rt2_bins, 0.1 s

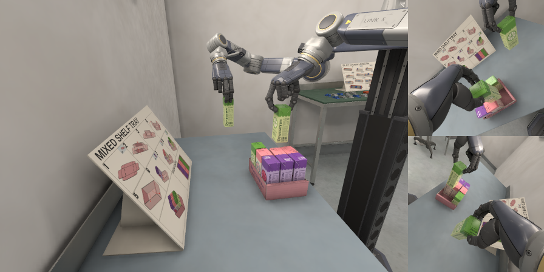R 498 -264 1142, 0 0 -100, 32 95 0, 43, tips 14 15 124, 24 73 125, 7 72 126, -11 43 56, -22 42 51. L 424 -38 1136, 1 0 -100, -92 38 0, 34, tips 15 -21 124, 24 -70 126, 6 -70 126, -10 -42 56, -22 -41 51. Base. Camera 877 426 1293, -34 -87 -37, -92 39 -7

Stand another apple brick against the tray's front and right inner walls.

0 128 128 128 128 128 128 181 128 128 128 128 128 128 128 128 128 128 128 128 128 128 128 124 125 128 128 127 130 203 128 128 128 128 128 128 128 128 128 128 128 128 128 128 128 128 128 128
